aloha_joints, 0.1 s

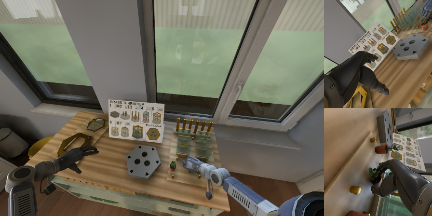R joints 93 40 -127 86 57 -15 -75, 441 -222 32, 54 -21 -82, 36 93 0, 43, tips 15 17 124, 24 76 126, 6 75 125, -10 40 66, -22 39 60. L joints 86 23 -51 83 72 -81 -75, 446 354 174, 26 -22 -94, -72 60 -34, 96, tips 15 12 123, 21 -106 124, 4 -106 125, -13 -107 122, -28 -104 102. Torso joints 732. Base. Camera 117 -7 802, 75 -7 -65, -9 -100 0
[1.497, 0.400, -0.890, 1.455, 1.264, -1.422, -1.308, 1.00, 0.015, 0.012, 0.123, 0.021, -0.106, 0.124, 0.004, -0.106, 0.125, -0.013, -0.107, 0.122, -0.028, -0.104, 0.102, 1.629, 0.704, -2.224, 1.493, 0.988, -0.264, -1.317, 0.45, 0.015, 0.017, 0.124, 0.024, 0.076, 0.126, 0.006, 0.075, 0.125, -0.010, 0.040, 0.066, -0.022, 0.039, 0.060, 0.732, 0.000, 0.000, 0.000]

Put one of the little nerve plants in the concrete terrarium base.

[1.497, 0.400, -0.890, 1.455, 1.264, -1.422, -1.308, 1.00, 0.015, 0.012, 0.123, 0.021, -0.106, 0.124, 0.004, -0.106, 0.125, -0.013, -0.107, 0.122, -0.028, -0.104, 0.102, 1.629, 0.704, -2.224, 1.493, 0.988, -0.264, -1.317, 0.36, 0.015, 0.021, 0.124, 0.024, 0.070, 0.126, 0.006, 0.070, 0.125, -0.010, 0.040, 0.066, -0.021, 0.039, 0.060, 0.732, 0.000, 0.000, 0.000]
